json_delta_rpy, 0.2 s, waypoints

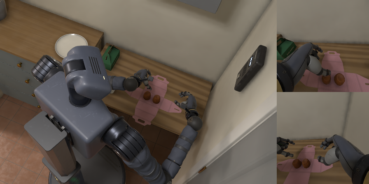R 542 -192 151, 8 71 -70, 98 6 17, 32, tips 15 23 124, 24 70 126, 6 71 126, -10 40 66, -22 39 59. L 535 6 111, 42 -37 -83, -73 -68 -7, 53, tips 16 0 125, 15 -93 125, 6 -43 74, -10 -40 66, -22 -39 59. Base. Camera -217 -401 1448, 42 26 -87, 67 -74 10

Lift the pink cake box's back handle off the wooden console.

{"right": {"position": {"x": -0.3, "y": -0.5, "z": 0.1}, "rotation": {"roll": -0.2, "pitch": 0.1, "yaw": 0.6}, "thumb": {"thumb_x": -0.1, "thumb_y": -0.5, "thumb_z": 0.3}, "index": {"index_x": 0.0, "index_y": -0.1, "index_z": 0.0}, "ring": {"ring_x": -0.2, "ring_y": 0.0, "ring_z": -0.2}, "little": {"little_x": 0.2, "little_y": 0.1, "little_z": 0.0}}, "left": {"position": {"x": 14.6, "y": 1.5, "z": -4.4}, "rotation": {"roll": 2.9, "pitch": 2.2, "yaw": -2.4}, "grip": 0.48, "thumb": {"thumb_x": 0.0, "thumb_y": -4.4, "thumb_z": -2.0}, "index": {"index_x": -0.1, "index_y": 5.8, "index_z": -5.6}, "middle": {"middle_x": 0.0, "middle_y": 0.0, "middle_z": -0.7}, "ring": {"ring_x": 0.1, "ring_y": 0.0, "ring_z": -0.9}, "little": {"little_x": 0.2, "little_y": 0.0, "little_z": 0.0}}}
